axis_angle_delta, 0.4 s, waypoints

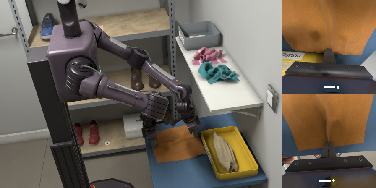R 344 -69 14, 7 1 -100, 0 -100 -1, 2. L 572 -50 17, 27 0 -96, -1 100 0, 0. Base. Camera 240 -1318 1207, 4 82 -57, 99 -12 -9

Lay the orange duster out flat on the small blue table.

right position: 0.0 0.0 -0.3; rotation: -0.65 -0.74 0.19 0.2; gripper: 0.0
left position: -0.1 0.1 1.0; rotation: 0.19 0.89 -0.41 0.1; gripper: 3.4
base: 0.0 0.0 0.0
